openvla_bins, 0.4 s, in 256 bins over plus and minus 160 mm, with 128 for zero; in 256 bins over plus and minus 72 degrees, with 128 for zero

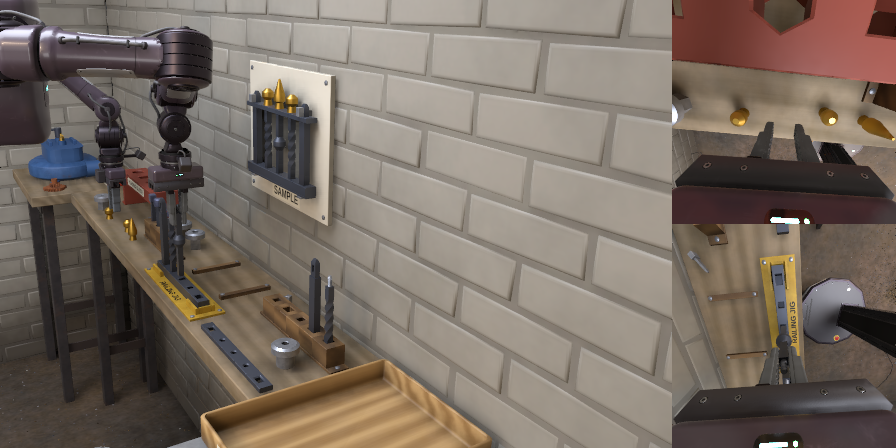R -353 -12 1488, -3 95 32, -85 14 -51, 12. L -649 -53 1958, -3 95 31, 54 28 -79, 29. Base. Camera 1458, 3 -95 -31

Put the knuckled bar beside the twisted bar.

128 134 131 128 128 128 0 128 128 128 128 128 128 67 128 128 128
